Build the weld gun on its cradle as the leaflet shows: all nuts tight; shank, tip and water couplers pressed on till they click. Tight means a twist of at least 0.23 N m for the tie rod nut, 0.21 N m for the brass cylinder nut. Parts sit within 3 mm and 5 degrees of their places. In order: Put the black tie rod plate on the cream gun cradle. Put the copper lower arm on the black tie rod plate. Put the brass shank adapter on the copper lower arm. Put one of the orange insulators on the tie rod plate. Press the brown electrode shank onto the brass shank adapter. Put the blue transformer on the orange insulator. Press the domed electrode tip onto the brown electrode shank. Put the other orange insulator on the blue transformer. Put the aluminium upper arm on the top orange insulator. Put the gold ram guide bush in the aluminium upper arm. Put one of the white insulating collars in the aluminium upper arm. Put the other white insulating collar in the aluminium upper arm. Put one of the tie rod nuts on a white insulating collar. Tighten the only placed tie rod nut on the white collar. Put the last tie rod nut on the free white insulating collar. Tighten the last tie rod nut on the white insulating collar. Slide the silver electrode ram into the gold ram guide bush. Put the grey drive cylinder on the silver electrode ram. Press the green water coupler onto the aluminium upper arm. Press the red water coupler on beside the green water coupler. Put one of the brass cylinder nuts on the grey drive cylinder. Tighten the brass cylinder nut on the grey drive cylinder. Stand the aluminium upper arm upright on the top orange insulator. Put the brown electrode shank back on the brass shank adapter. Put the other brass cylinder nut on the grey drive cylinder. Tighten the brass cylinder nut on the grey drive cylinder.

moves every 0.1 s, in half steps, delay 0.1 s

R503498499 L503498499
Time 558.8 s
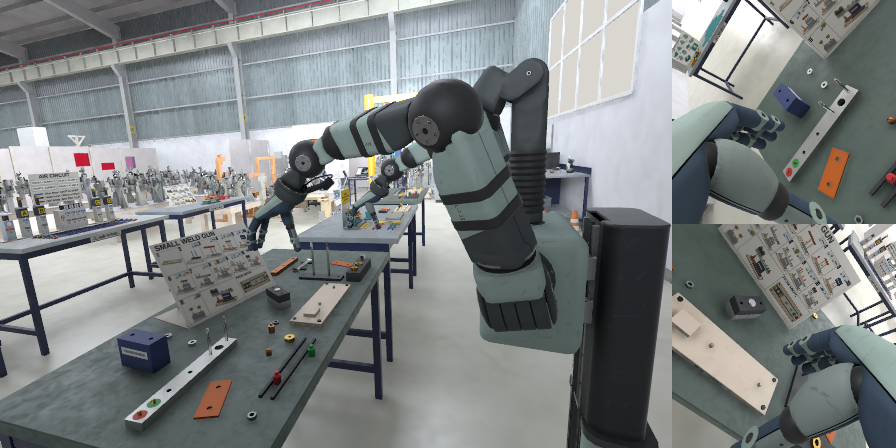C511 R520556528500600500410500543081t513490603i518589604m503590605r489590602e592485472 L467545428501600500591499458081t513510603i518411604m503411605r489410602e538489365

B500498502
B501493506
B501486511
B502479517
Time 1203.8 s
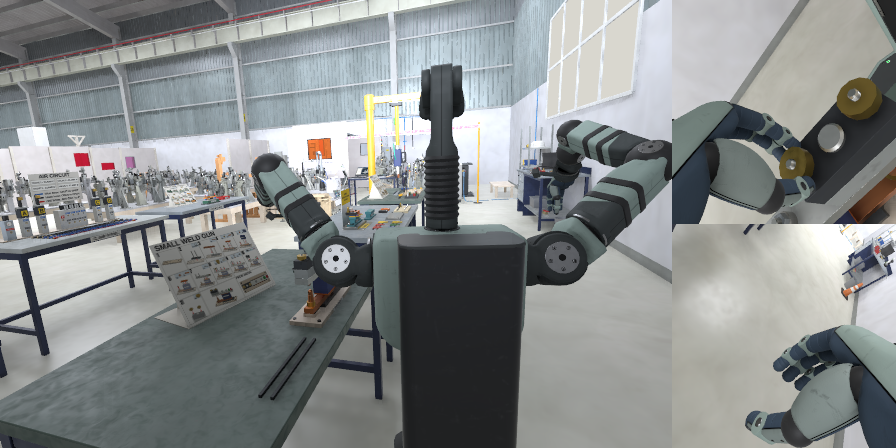C511 R669551519500600500534500594040t512513604i518566605m504566605r490567602e663512431 L476573525500600500406501533022t512477604i520442606m506442605r492464547e459506469

Le496496491
L496502498500506500500
L496502498500538500500
L498502499499574502500
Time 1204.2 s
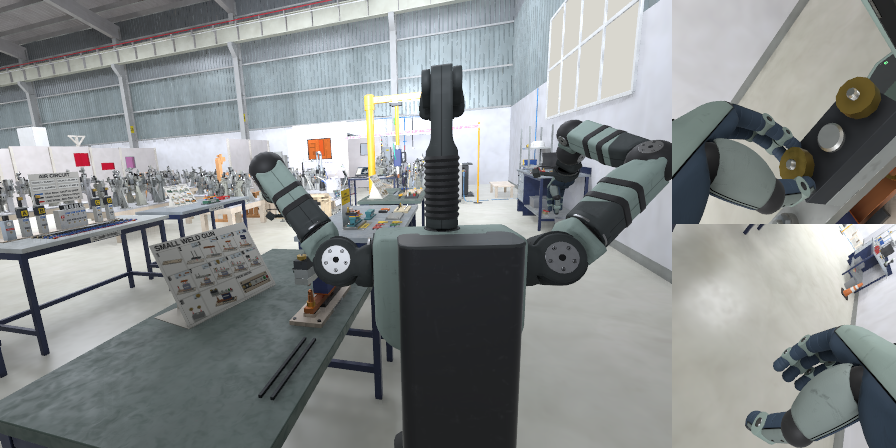C511 R669550519500600500534500594040t512513604i518566605m504566605r490567602e663512431 L476573525501600500408501538022t512477605i520443606m506443606r492464547e458505466

L498502499499592502500e556506561
L498502499499594502500
L498502499501594503500
L496502498502596501500t502487496
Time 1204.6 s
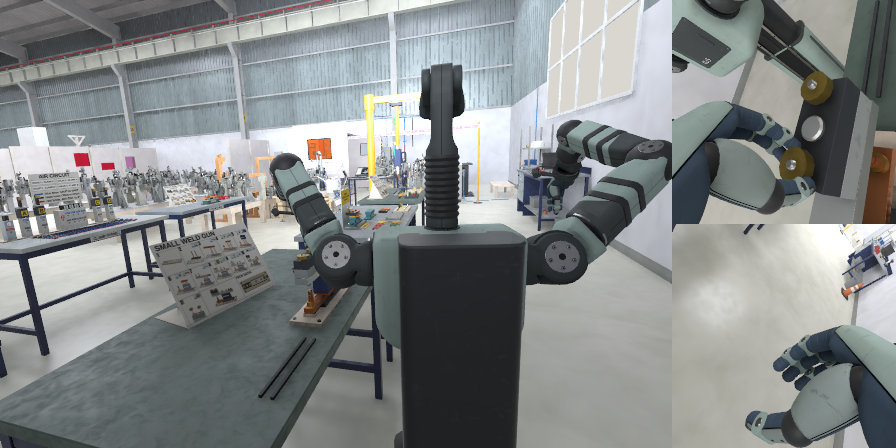C511 R669551519500600500534500594040t512513604i518566605m504566605r490567602e663512431 L476573525500600499451501587022t512477605i520443606m506443606r492464547e469506477

L496502498500596500500
L496502498499588502500
L496502498499556502500
hold
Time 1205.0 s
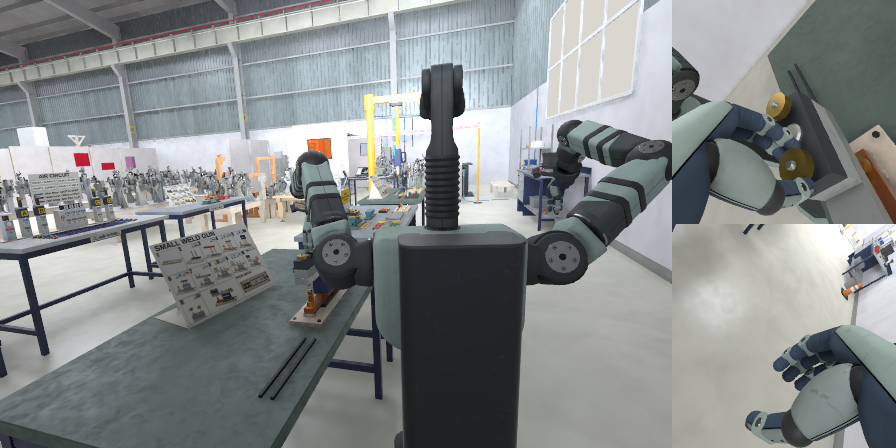C511 R669551519500600500534500594040t512513604i518566605m504566605r490567602e663512431 L476573525500600499515500599022t512478604i520443606m506443605r492464547e485506484

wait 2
Lt502489497i499506498m499505498
Lt501496499i500502499m500502499
Lt501500500i500499500m500499500
L496500498500490500500t500501500
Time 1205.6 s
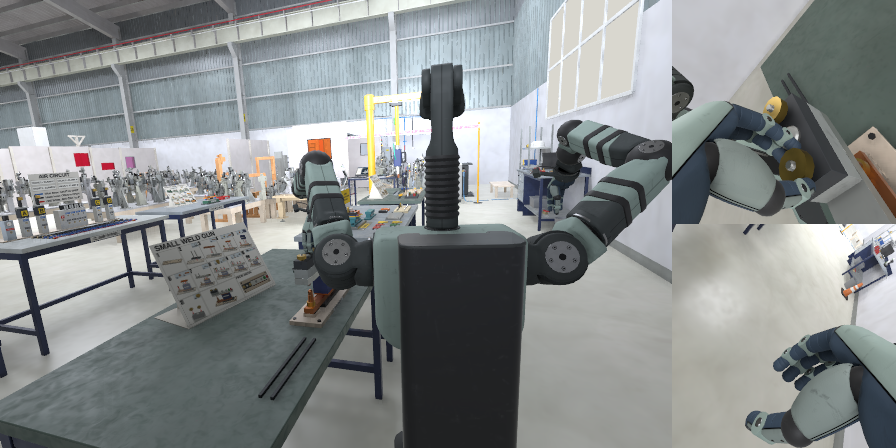C511 R669550519500600500534500594040t512513604i518566605m504566605r490567602e663512431 L476574525500600499518501598023t512479604i520443605m505443605r492464547e487506485

L496500498502454501500i500499500m500499500
L496502500502416501500t500501500i500499500
L496500498501398498500t501503500i500497500m500497500
L497500496501394498500t501506500i499493500m500494500r500501502
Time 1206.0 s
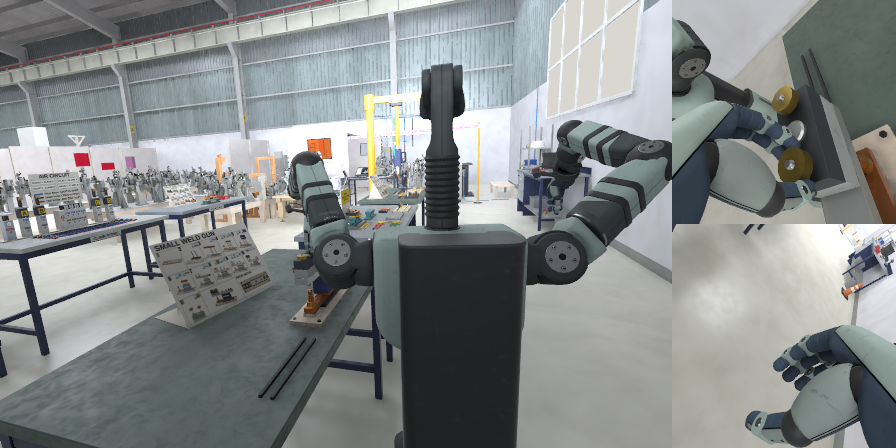C511 R669551519500600500534500594040t512513604i518566605m504566605r490567602e663512431 L476574525500600500485500599027t512480604i520441606m505440606r492464547e479506482

L497498496500394500500r500501504
L499498497500396500500t500503500i500497500r500501504
L502498496501396498500i500501500m500501500r500501505
L500498496501400498500r500501505
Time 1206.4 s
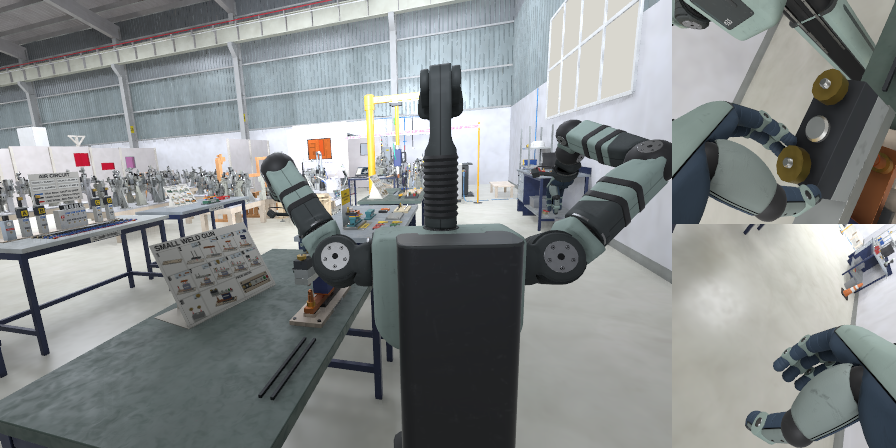C511 R668550519500600500534500594040t512513604i518566605m504566605r490567602e663512431 L475574525500600499419500558038t513485604i520435606m505435606r492465550e463506472

L500498496500422500500
L499498497500448500500e476498459
L500498500500460500500
L500500500501462498500
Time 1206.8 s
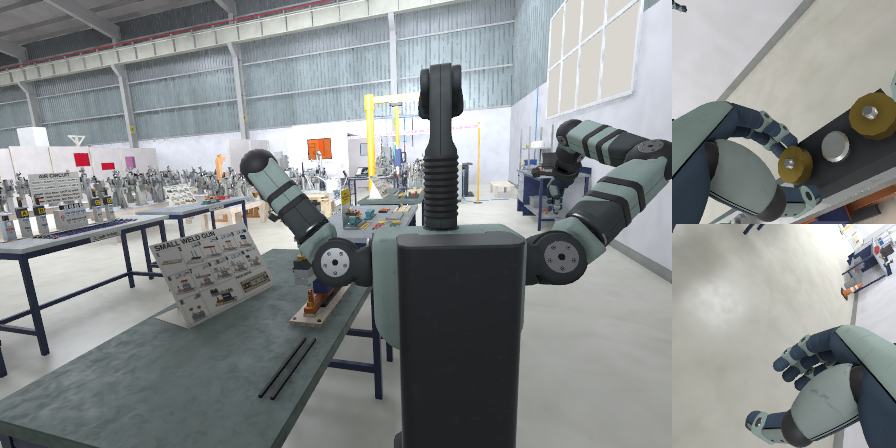C511 R668550519500600500534500594040t512513604i518566605m504566605r490567602e663512431 L475573525500600499400500502037t512486604i520436606m505436606r492466555e455504459

L499500497500460500500e509482478
L498500495499446502500
L503496495500428500500
L505494496501414498500
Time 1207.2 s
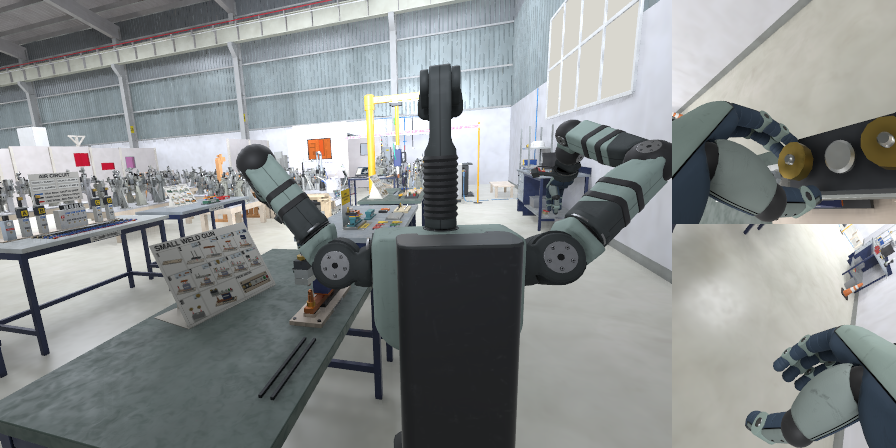C511 R668550519500600500534500594040t512513604i518566605m504566605r490567602e663512431 L475574525499600499405499468037t512486604i520436606m505436606r492466555e457499453

L504496497501402498500
L501498498501396498500
L499498497501394498500
L501500498500394500500e630480497
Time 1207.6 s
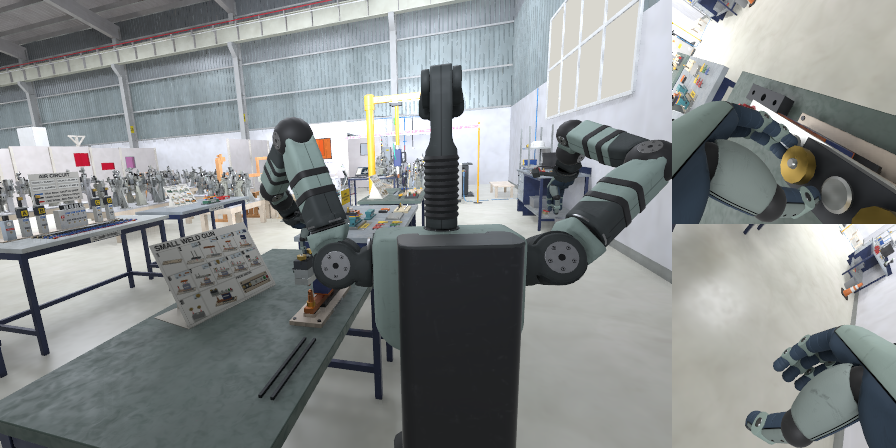C511 R669550519500600500534500594040t512513604i518566605m504566605r490567602e663512431 L475573525500600499449499414036t510485604i520436606m505436606r492466555e481487450

L502502496498396499500t503501501
L501502498498394499500t503501501
L498502499500394500500t502500500
L498502499500394500500e607530519
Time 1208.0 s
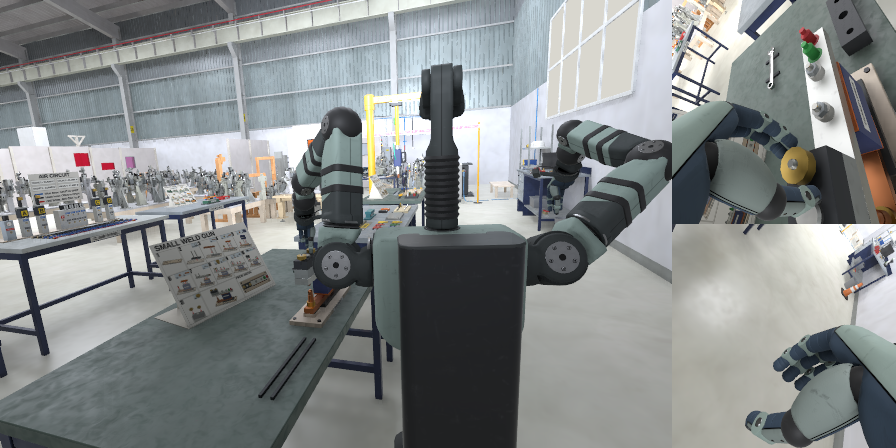C511 R669550519500600500534500594040t512513604i518566605m504566605r490567602e663512431 L476573525501600499526499403036t513485605i520436606m505436606r492466555e509485450

L498502499500394500500t499500500e555522520
L497500501500394500500t499500500e501510528
L496498500500394500500e472508546
L496498498500394500500e476518564
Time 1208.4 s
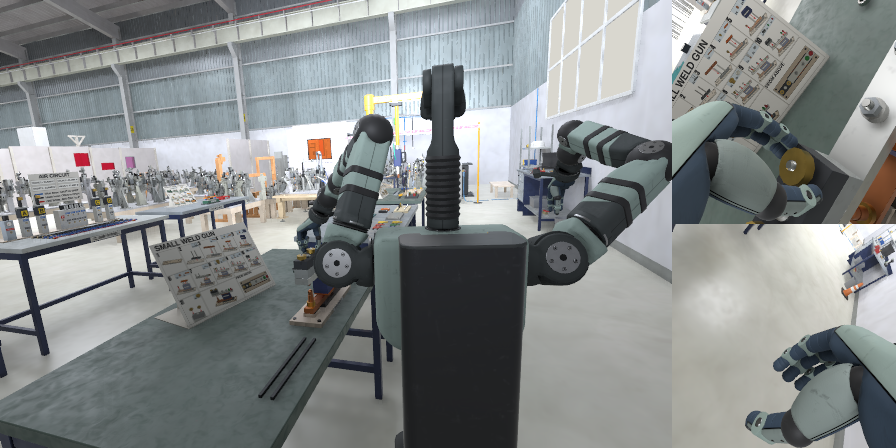C511 R669551519500600500534500594040t512513604i518566605m504566605r490567602e663512431 L476573525500600499587500451036t513485605i520436606m505436606r492466555e521489454

L498500499500394500500
L500502500500394500500
L502500501498394499500
L498500499499412497500
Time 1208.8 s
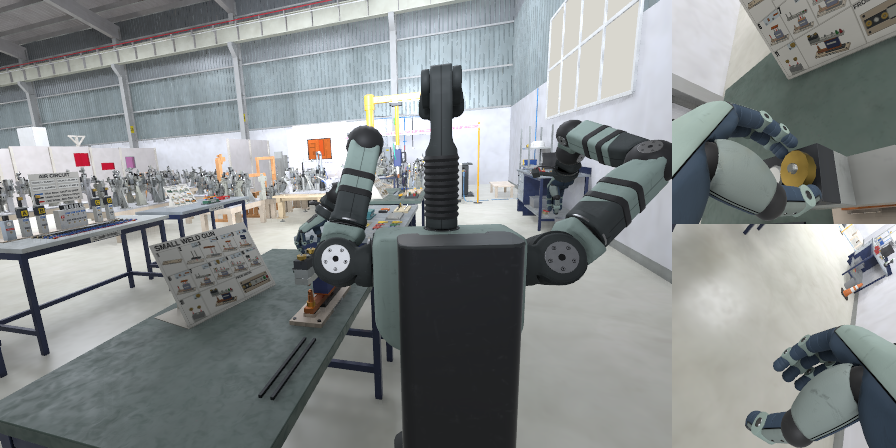C511 R669551519500600500534500594040t512513604i518566605m504566605r490567602e663512431 L476573525500600500596501529036t513485605i520436606m505436606r492466555e519495468

L496502498501454498500
L496500495500486500500
hold
hold
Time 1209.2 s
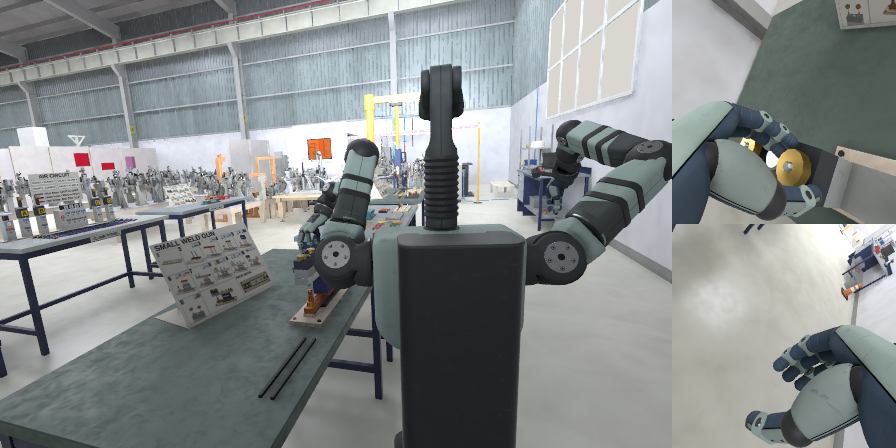C511 R669550519500600500534500594040t512513604i518566605m504566605r490567602e663512431 L476573525500600500576500565036t513485605i520436606m505436606r492466555e518500477

hold
L498500499t500498500i500502500m500502500
L499500497t500495500i500506500m500505500
L499500497t500494500i500506500m500506500
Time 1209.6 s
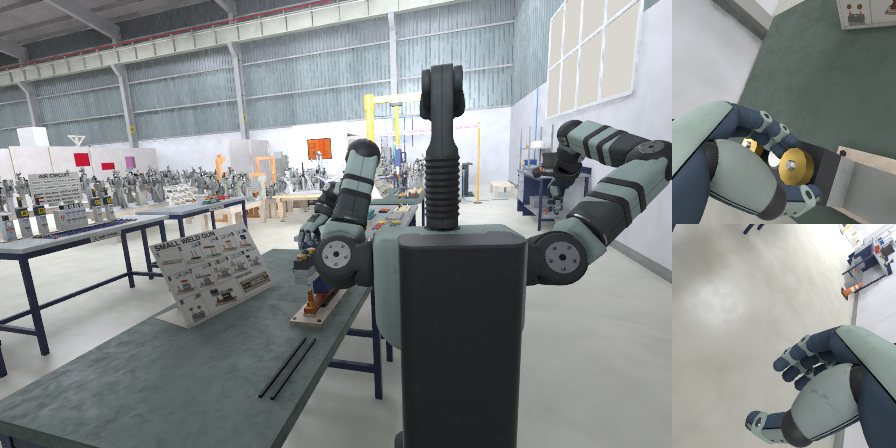C511 R669551519500600500534500594040t512513604i518566605m504566605r490567602e663512431 L476573525500600499576501565036t513485605i520437606m505437606r492466555e518500477

Lt500495500i500506500m500506500
Lt500495500i500504500m500501500
Lt500499499i500502499m500502499
Lt501487496i499508497m500507497r500500499
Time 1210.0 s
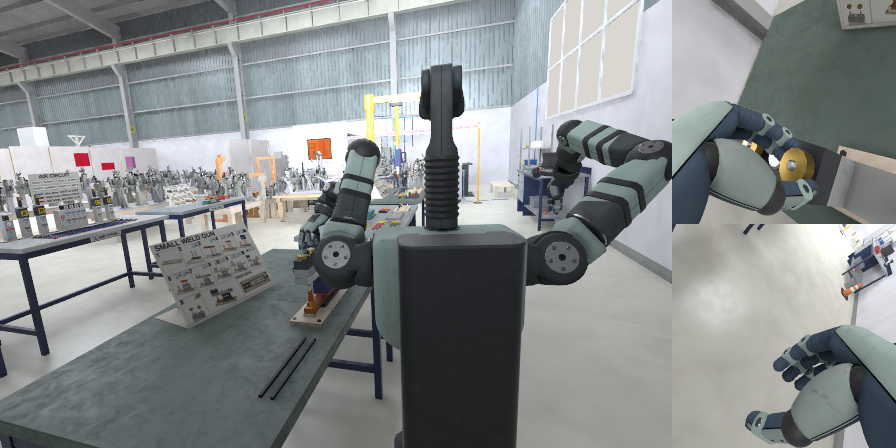C511 R669550519500600500534500594040t512513604i518566605m504566605r490567602e663512431 L476573525500600499576500565025t513480605i520442606m505441606r492466555e518500477

L498500499500508500500t502476492i498514496m499513495r500500498
L497500496500542500500t503468487i498518494m499517493r500500497
L497500496500578500500
L497500496501596498500t504469486i498518494r500500498
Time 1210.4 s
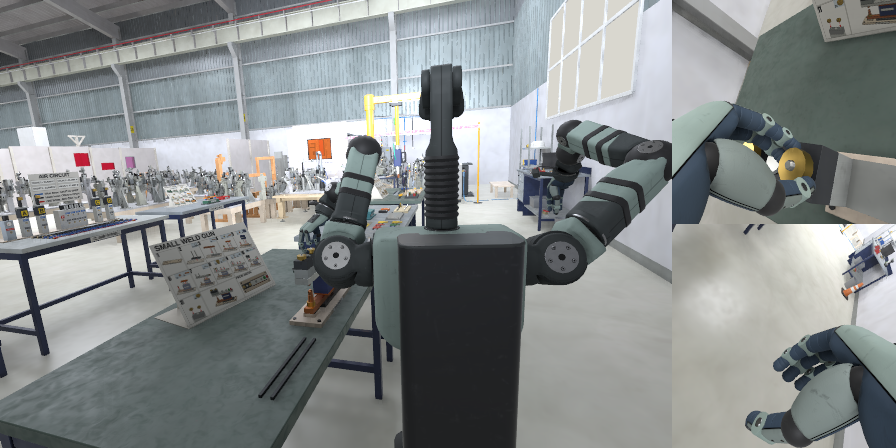C511 R669551519500600500534500594040t512513604i518566605m504566605r490567602e663512431 L476573525500600499588501547021t512477604i520444605m505444605r492466553e518498474

L496500498501600498500r500500498
L496500498503598499500t504472488i497516494m500514494r500500498
L496500498502598501500t502478492i497513496m500510496r500500498
L496500498500598500500r500500498
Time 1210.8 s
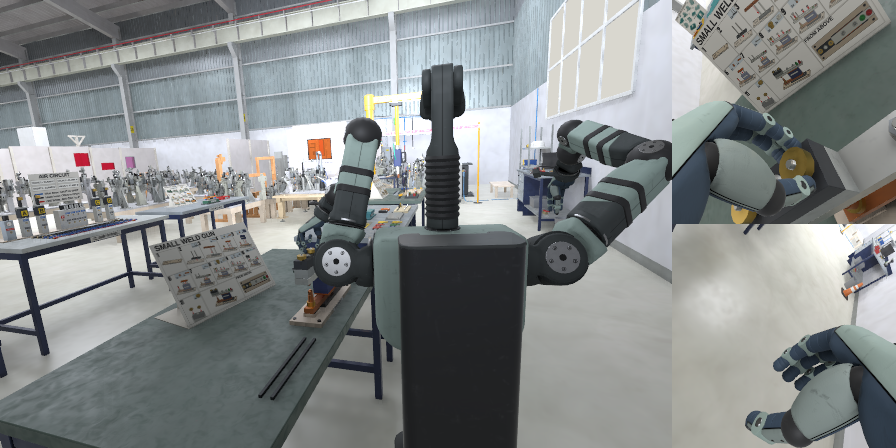C511 R669550519500600500534500594040t512513604i518566605m504566605r490567602e663512431 L476573525500600499597500474021t513477604i520444605m505444605r492466550e517489459

L496500498500596500500r500499498e466478453
L496500498501596498500t502474490i499515495m500512495e492490471
L496500498503598499500t502473489i499516495r500499499e489496490
L496498498502600501500t502470487i498517494m500514494r500499499e456496502
